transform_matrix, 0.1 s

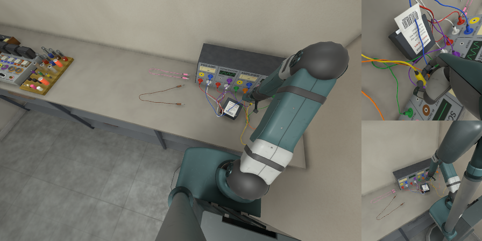R 583 -142 990, 26 -67 -70, 47 72 -51, 3, tips 18 34 106, 19 58 108, 7 45 62. Base. Camera -2 189 1756, 40 11 -91, 26 -96 0
matrix: -0.845 0.468 0.259 0.583 0.193 0.719 -0.668 -0.142 -0.498 -0.514 -0.698 0.990; gripper: 0.003; thumb: 0.018 0.034 0.106; index: 0.019 0.058 0.108; middle: 0.007 0.045 0.062
base: 0.000 0.000 0.000

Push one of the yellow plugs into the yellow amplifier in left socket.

matrix: -0.884 0.329 0.333 0.602 0.038 0.760 -0.649 -0.105 -0.467 -0.561 -0.684 0.996; gripper: 0.000; thumb: 0.019 0.042 0.103; index: 0.021 0.048 0.102; middle: 0.007 0.045 0.063
